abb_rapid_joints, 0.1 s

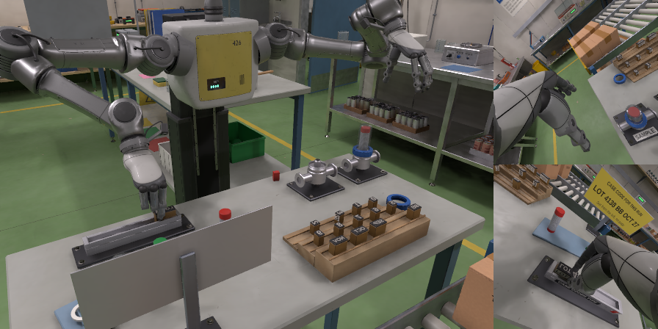R joints 30 99 -59 133 34 -45 79, 515 -432 58, 1 0 -100, 100 -7 1, 5, tips 16 35 134, 17 64 135, 7 49 67, -11 47 60. L joints 51 67 -22 127 65 -99 57, 598 310 273, 0 0 -100, -100 0 0, 104, tips 9 10 133, 25 -112 135, 7 -113 135, -11 -113 131. Torso joints 694. Base. Camera 1262 -680 548, -75 50 -44, 56 83 -1
T_ROB_R: MoveAbsJ [30.0,99.1,-58.7,132.9,33.6,-44.6,78.9], vmax, fine, tool0;
T_ROB_R: g_MoveTo 5.0;
T_ROB_R: Set_thumb [16.0,35.2,134.1];
T_ROB_R: Set_index [16.9,64.0,135.2];
T_ROB_R: Set_middle [7.0,48.7,67.4];
T_ROB_R: Set_ring [-10.8,46.7,60.5];
T_ROB_L: MoveAbsJ [51.0,67.5,-22.3,127.5,64.9,-98.6,56.9], vmax, fine, tool0;
T_ROB_L: g_MoveTo 103.7;
T_ROB_L: Set_thumb [8.8,9.9,133.1];
T_ROB_L: Set_index [24.9,-112.5,134.8];
T_ROB_L: Set_middle [6.5,-112.6,135.3];
T_ROB_L: Set_ring [-11.3,-113.2,131.3];
Set_torso [694.3];
Set_base [0.0,0.0,0.0];

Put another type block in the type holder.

T_ROB_R: MoveAbsJ [30.0,99.0,-58.7,132.9,33.6,-44.7,78.9], vmax, fine, tool0;
T_ROB_R: g_MoveTo 6.2;
T_ROB_R: Set_thumb [16.0,34.2,134.1];
T_ROB_R: Set_index [16.9,65.0,135.2];
T_ROB_R: Set_middle [7.0,48.7,67.3];
T_ROB_R: Set_ring [-10.8,46.8,60.5];
Set_base [0.0,0.1,0.0];
